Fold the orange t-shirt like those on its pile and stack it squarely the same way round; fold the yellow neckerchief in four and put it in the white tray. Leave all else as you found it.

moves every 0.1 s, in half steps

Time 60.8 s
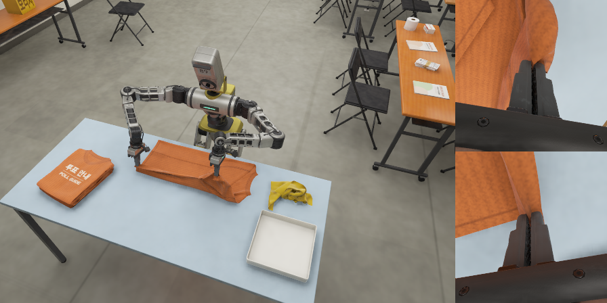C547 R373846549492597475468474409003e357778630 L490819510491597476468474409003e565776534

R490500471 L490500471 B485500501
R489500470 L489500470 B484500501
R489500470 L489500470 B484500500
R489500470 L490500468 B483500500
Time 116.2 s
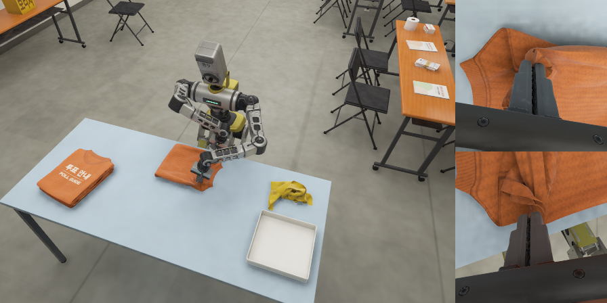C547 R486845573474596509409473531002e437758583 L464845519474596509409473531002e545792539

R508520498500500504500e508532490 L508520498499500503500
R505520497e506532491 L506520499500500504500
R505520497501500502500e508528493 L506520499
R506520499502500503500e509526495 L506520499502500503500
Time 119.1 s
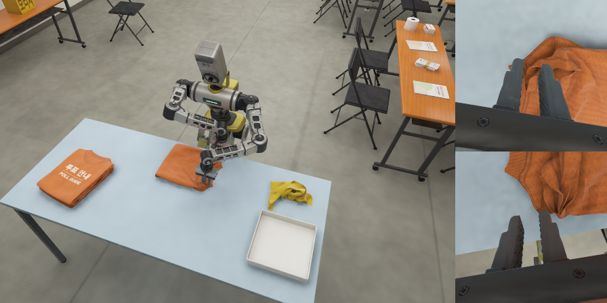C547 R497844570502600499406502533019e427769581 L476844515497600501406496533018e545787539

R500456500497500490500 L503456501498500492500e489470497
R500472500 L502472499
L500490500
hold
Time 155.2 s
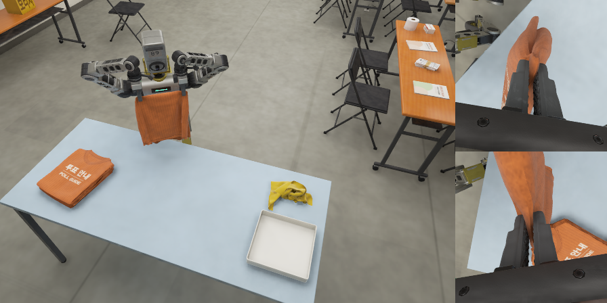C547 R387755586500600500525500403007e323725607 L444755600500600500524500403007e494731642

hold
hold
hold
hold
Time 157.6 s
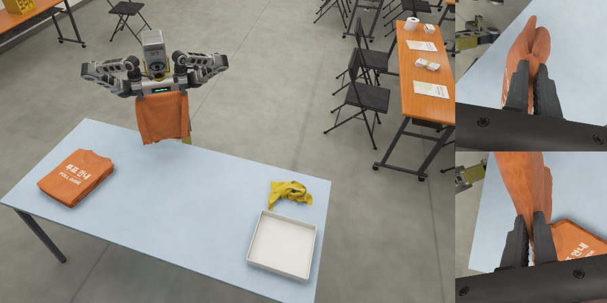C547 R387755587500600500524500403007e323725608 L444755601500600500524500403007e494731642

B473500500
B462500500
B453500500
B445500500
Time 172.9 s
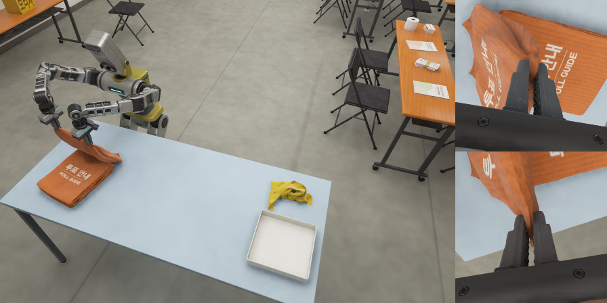C547 R272791564500600500452500412007e249741633 L323791536500600500452500412007e385749571

R481526465491502505500 L479524466491500505500
R481524465491502505500 L480524468491502505500
R481524465491500505500 L481526465491502505500
R479524466491500505500 L481524465490500506500
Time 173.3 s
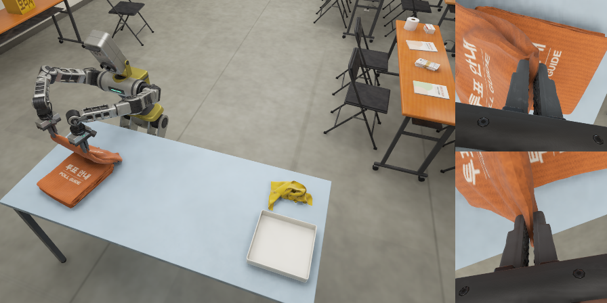C547 R268796557497600494452493412007e250744630 L319797529497600494452494413007e381752570

R481524469490500503500 L481522469491500505500
R489516481 L490514480
R496504493
L499498498498500501500
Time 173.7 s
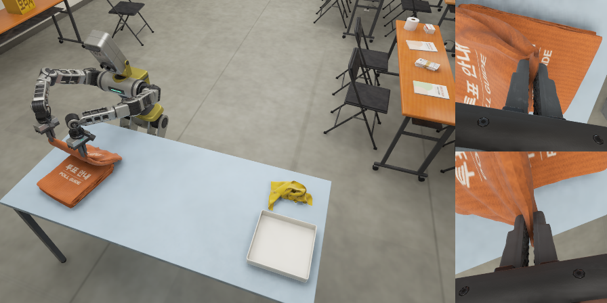C547 R266799553496600491452490413007e250746628 L317799525495600492452490413007e379754570

L500498500
R500500500498500501500
hold
hold
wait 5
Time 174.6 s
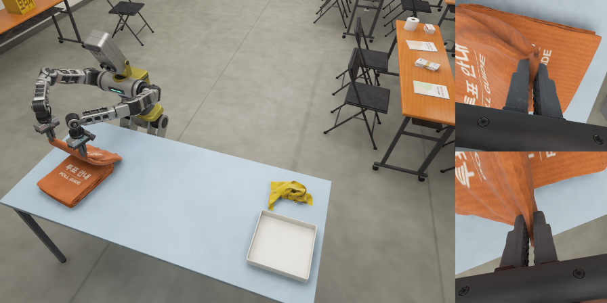C547 R266799553495599491452489413007e250746628 L317799525495599491452490413007e380754570

hold
hold
R493512488497500502500 L493512488495500503500
R487524475491500505500 L485526476491500505500
R484532470490500506500 L484532470490500503500
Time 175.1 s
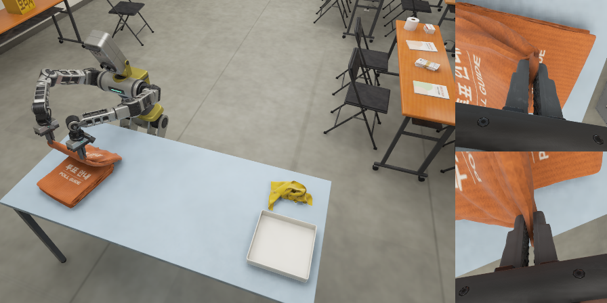C547 R264802550493599487453485413007e250748627 L315803522493599487452486413007e379756569

R484530470490500506500 L484530470490500503500
R482530471491500505500 L483528473490500506500
R482530471490500506500e505510490 L484530470490500506500
R485530472490500506500 L484530470490500506500
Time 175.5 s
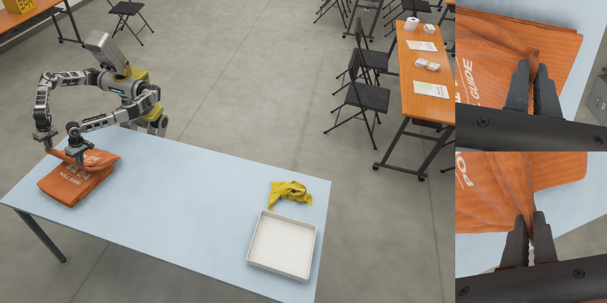C547 R261809544489597480454478414007e251751625 L312809516490598480453478415007e377760568

R485528472490500506500 L482530471490500506500
R482530471489500505500 L483530473490500506500
R482530471489500505500 L482530471490500506500
R482530471490500506500 L484530470490500506500
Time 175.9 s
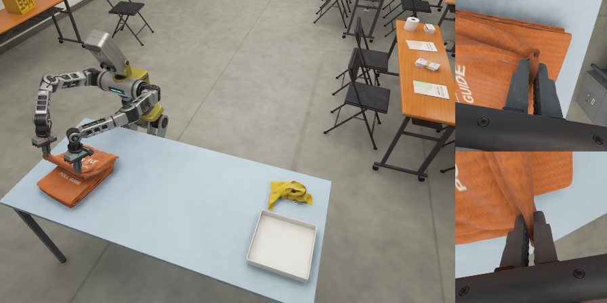C547 R257815538486595473454470416007e251754623 L308816510486595474454470416007e375764568

R485528472490500506500 L485528472490500506500
R487528475491500505500 L487526475490500506500
R487526478491502505500 L487526478491500505500
R487524478491500505500 L487526478491500505500
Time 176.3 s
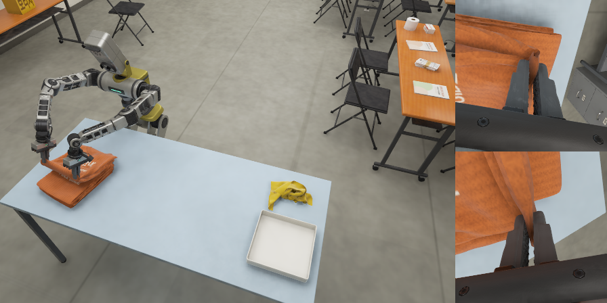C547 R254821532482593468455463419007e252759621 L306821504482593468455463419007e372769567

R488524479491500505500 L487524478491500505500
R488524479490500506500 L489524478490500503500
R489524478489500505500 L489524478490500503500
R488526477491500505500 L488526477490500506500
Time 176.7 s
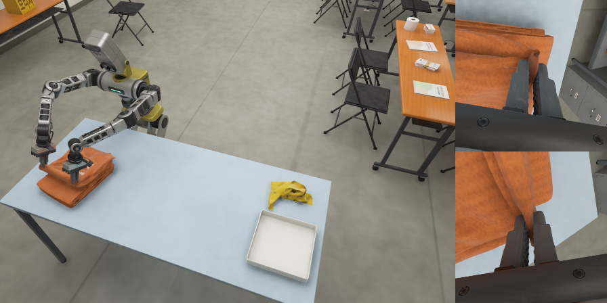C547 R252827528479590461457456421007e253762619 L303827500479590462457456421007e370773567

R487526478491500505500 L487524478490500506500
R488524477491500505500 L489526478491500505500
R488522479491500505500e500528493 L488522479491500505500
R489520481491500505500 L489520481491500505500
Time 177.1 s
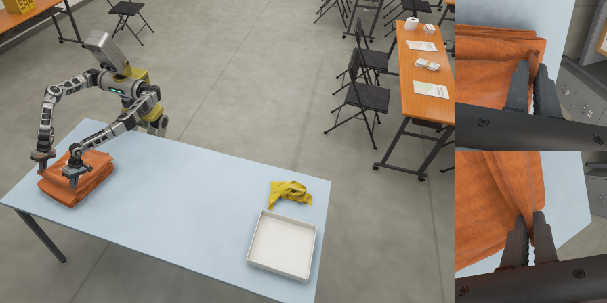C547 R249832523476587456459450424007e254768617 L301832495476587456458450424007e368777567

R490516483490500503500 L490516483490500503500
R492514484490500503500 L492514484493500504500
R492514486491500505500 L492514484493500504500
R491514485493500504500 L491514485491500505500
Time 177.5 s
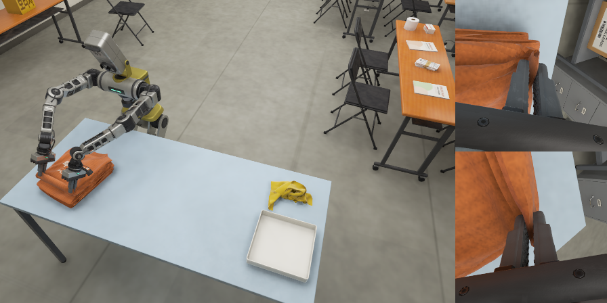C547 R248835520474583451460445427007e254771616 L299835492473583452460445427007e365780568

R491514485493500504500 L491514485491500505500
R492512484491500505500 L492512484493500504500
R493512485493500504500 L493512485492500502500
R494508490495500503500 L495510491
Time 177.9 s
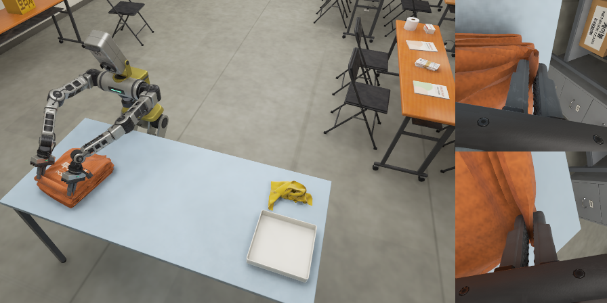C547 R246838517471580448461440430007e256774615 L297838489471580447461440430007e363784569

hold
hold
R498500501
hold
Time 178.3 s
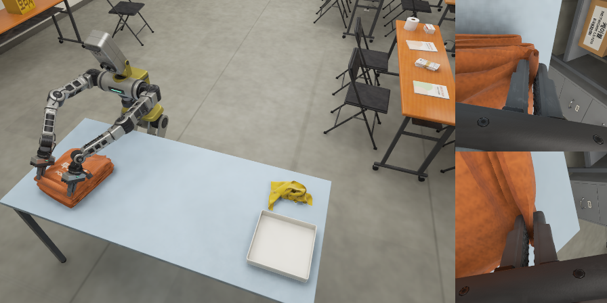C547 R246838517471580447462440430007e256774615 L297838489471580447461440430007e363784569

hold
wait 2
R499502498 L498500497
R496502498
L499502498
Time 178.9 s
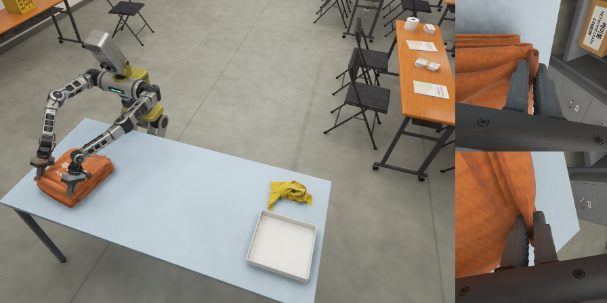C547 R246838516471580447462440430007e256774615 L297838488471580447461440430007e362784569

hold
hold
hold
R499498498502500499505 L499498498501500502505
R499496498502500499517 L499496498501500502517
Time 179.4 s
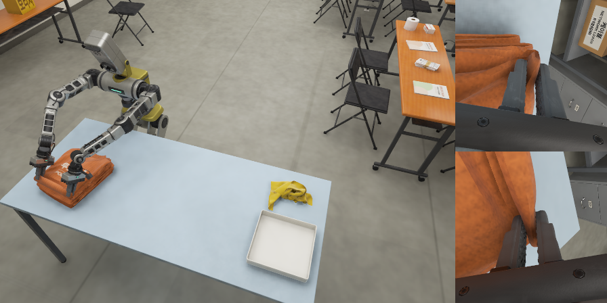C547 R245838516472580447461440430024e256775615 L297838488471580448461440430024e362784569

R499496498 L499494498
R501496497498500501500 L499494498
R497494490495500503500 L495496491494500501500
R493496485491500505500 L491496485490500503500
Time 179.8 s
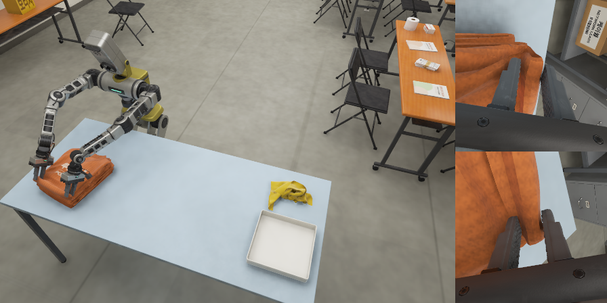C547 R245837515470578446462438431024e257775615 L296837487470578445462438432024e361784570

R491498482490500506500 L490498483490500506500
R490498480488500507503e500518500 L490498483490500506503
R489498481488500507500e500516500 L491498482490500506500
R488496484490500506500 L490496483490500506500
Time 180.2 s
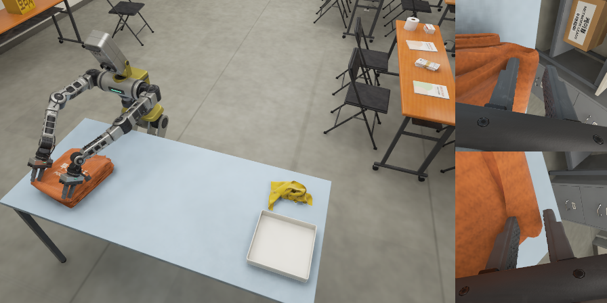C547 R243836511467572439465431437027e257777614 L294836483467573440465431436027e359787571

R494482490 L493480488
R498468497 L497468495497500502500
R499458498 L499458498
R500458500 L502458499
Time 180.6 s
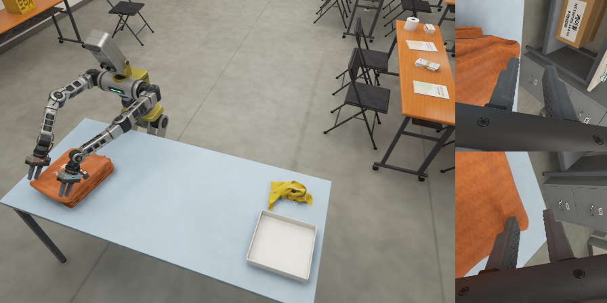C547 R242829510466571438466430438027e257775614 L294829482466571438466429438027e359784571

R500458500 L501460502
R500460500 L500462500
R500476500 L500476500e497480502
R500492500
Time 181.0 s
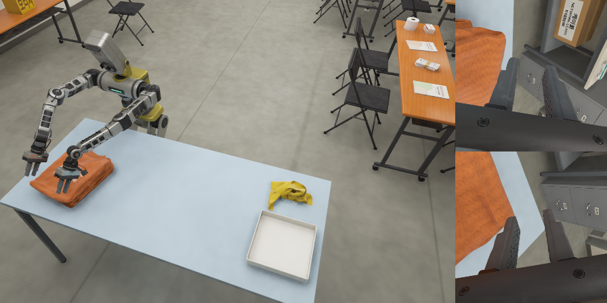C547 R242823510466571438466430438027e257771615 L294823482466571438466429438027e360780570

hold
hold
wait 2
L501500502
R503500501
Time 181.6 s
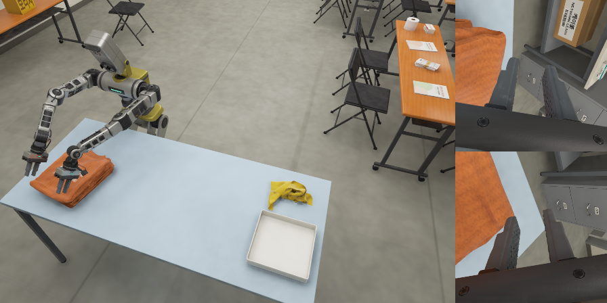C547 R242823510466571438466430438027e257771615 L294823482466571438466429438027e361779570

hold
hold
hold
R519486535507488500506 L515484517507498496506
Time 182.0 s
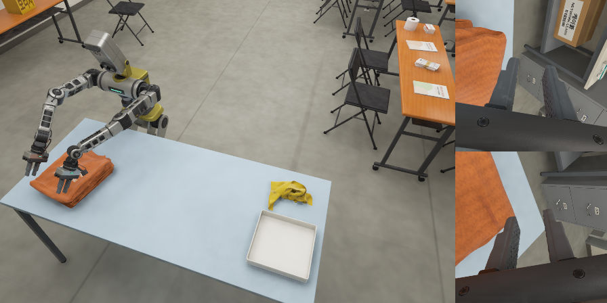C547 R243823511467571438467430437027e257771615 L294823483466571439466430438027e361779570

R540472569515478502512 L532468534515496493512
R547462586520472502500 L542456542516496492500
R552466585522472501507 L541462541518496491507
R549468585522472501500 L538464540518496491500
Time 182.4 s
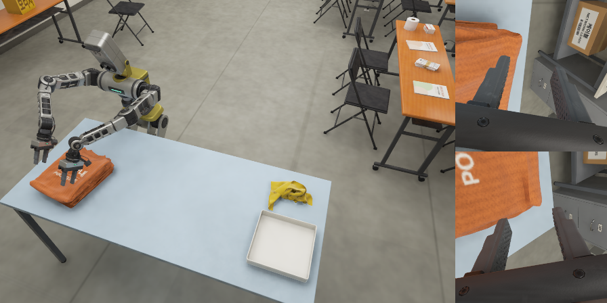C547 R253815528477579443482439423046e245757626 L302815491472580447464440429046e372769567

R547466586522472501506 L538462540518496491507
R549464585522472501500e476458550 L539462542518496491500
R549466585522472501507e481462546 L539462542519496493506
R548466588522470501500e482468544 L539462542519496493500e526464505
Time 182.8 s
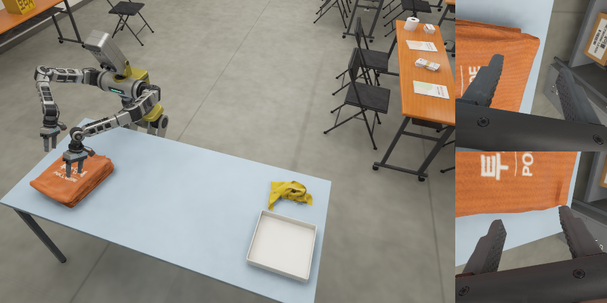C547 R263808547487587452500451413059e240748636 L311806500478588457464452420059e379762567

R548466588522470501507e484472543 L540462539518496491507
R548466588522472501500 L538462540518496491500
R548466588523472503506 L539462542518496491506
R548464588523472503500 L541460541518496491500
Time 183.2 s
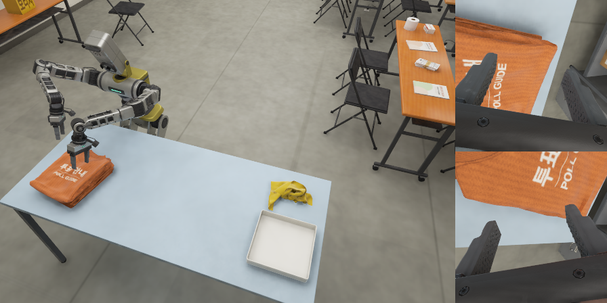C547 R272801565494593463520465408072e237743645 L319798509485594468463465414072e384756569

R548464588523472500507 L538460540518496491507
R547464586523472500500e499478526 L538460540518496491500
R546464587522470501506e503478524 L539462542518496491507
R547464589522470501500e505480523 L541462541518496491500
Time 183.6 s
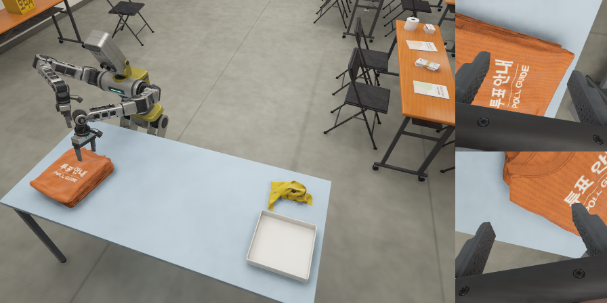C547 R282793584499597477539479410085e236739651 L327789518491598480464479409086e388751570

R547464589523472503507 L538460540518496491506
R547464589523472503500 L538460540518496491500
R547464589522472501507 L539460542519496493507e513476511
R547462589522472501500 L539460542519496493500
